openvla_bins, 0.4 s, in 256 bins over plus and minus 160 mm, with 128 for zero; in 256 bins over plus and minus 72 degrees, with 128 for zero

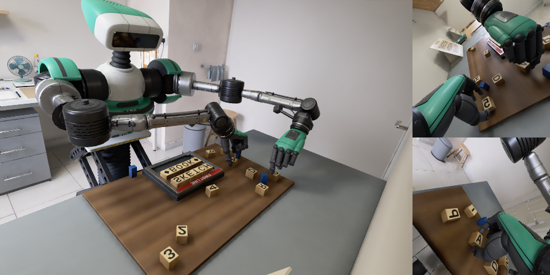R 95 74 820, 16 92 36, 46 -39 80, 20, tips 15 22 125, 15 72 126, 6 43 74, -10 41 66, -21 39 60. L 232 100 759, -16 92 35, 66 -17 74, 23, tips 15 -20 125, 15 -74 126, 6 -43 74, -10 -40 66, -21 -39 59. Base. Camera 429, 10 -91 -41

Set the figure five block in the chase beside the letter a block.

128 130 129 128 128 128 1 128 131 127 128 123 127 128 128 128 128 128 128 128 128 128 128 128 128 128 128 128 63 128 128 128 128 128 128 128 128 128 128 128 128 128 128 128 128 128 128
